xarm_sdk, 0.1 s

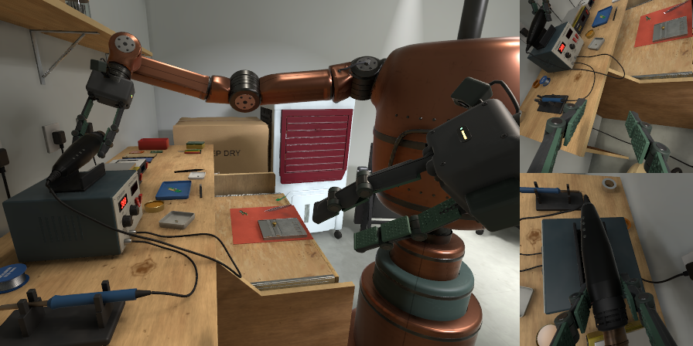R 710 -682 312, 53 15 -83, 70 -64 33, 44. L 693 -62 290, -6 -78 -63, -58 54 -61, 64. Camera 1009 28 449, -78 -56 -29, -58 81 1
right.set_servo_cartesian([710.4, -682.1, 312.2, 158.5, -26.3, 57.4])
right.set_gripper_position(268)
left.set_servo_cartesian([693.5, -62.4, 289.8, -135.6, -28.6, -158.3])
left.set_gripper_position(395)

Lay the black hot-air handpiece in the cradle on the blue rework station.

right.set_servo_cartesian([708.5, -686.3, 304.0, 158.5, -26.4, 57.4])
right.set_gripper_position(208)
left.set_servo_cartesian([693.4, -62.3, 289.7, -135.6, -28.6, -158.3])
